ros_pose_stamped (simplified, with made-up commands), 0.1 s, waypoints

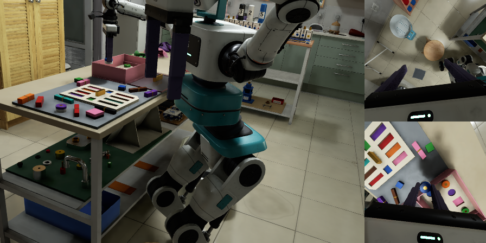R 308 -540 131, 1 0 -100, -5 -100 0, 38. L 405 472 324, 0 0 -100, 0 -100 0, 128. Base. Camera 629 1069 508, -39 -84 -38, -92 38 10
right_pose: {position: {x: 0.3076, y: -0.5399, z: 0.1305}, orientation: {x: 1.000, y: -0.025, z: 0.003, w: 0.001}}
right_gripper: {position: 0.0379}
left_pose: {position: {x: 0.4054, y: 0.4717, z: 0.3242}, orientation: {x: 1.000, y: 0.000, z: 0.000, w: 0.000}}
left_gripper: {position: 0.1280}
base: {forward: 0.0000, left: 0.0000, turn_left: 0.000}

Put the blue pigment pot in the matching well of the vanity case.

right_pose: {position: {x: 0.2599, y: -0.5623, z: 0.1278}, orientation: {x: 1.000, y: 0.031, z: -0.001, w: -0.001}}
right_gripper: {position: 0.0348}
left_pose: {position: {x: 0.4054, y: 0.4717, z: 0.3243}, orientation: {x: 1.000, y: 0.000, z: 0.000, w: 0.000}}
base: {forward: 0.0002, left: 0.0000, turn_left: 0.001}
